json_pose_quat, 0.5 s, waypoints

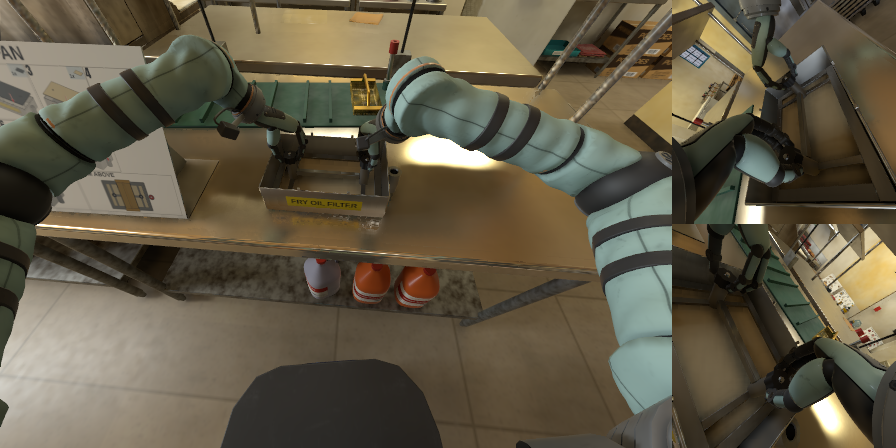R 563 -103 958, -1 -1 -100, 97 24 -1, 22, tips 13 22 104, 20 57 105, 5 56 105. L 588 66 959, 0 1 -100, -34 94 1, 21, tips 14 -22 105, 20 -56 106, 5 -57 105. Base. Camera 180 -5 1285, 56 -5 -83, -6 -100 1
{"right": {"position": [0.563, -0.103, 0.958], "rotation": [0.001, -0.616, -0.788, 0.006], "gripper": 0.022, "thumb": [0.013, 0.022, 0.104], "index": [0.020, 0.057, 0.105], "middle": [0.005, 0.056, 0.105]}, "left": {"position": [0.588, 0.066, 0.959], "rotation": [0.002, -0.175, 0.985, 0.003], "gripper": 0.021, "thumb": [0.014, -0.022, 0.105], "index": [0.020, -0.056, 0.106], "middle": [0.005, -0.057, 0.105]}, "base": [0.000, 0.000, 0.000]}

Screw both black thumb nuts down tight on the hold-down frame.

{"right": {"position": [0.564, -0.103, 0.959], "rotation": [-0.001, -0.869, -0.495, 0.002], "gripper": 0.009, "thumb": [0.013, 0.024, 0.104], "index": [0.020, 0.055, 0.105]}, "left": {"position": [0.589, 0.066, 0.959], "rotation": [0.001, 0.216, 0.976, -0.002], "gripper": 0.008, "thumb": [0.014, -0.024, 0.104], "index": [0.020, -0.055, 0.105], "middle": [0.005, -0.056, 0.105]}}
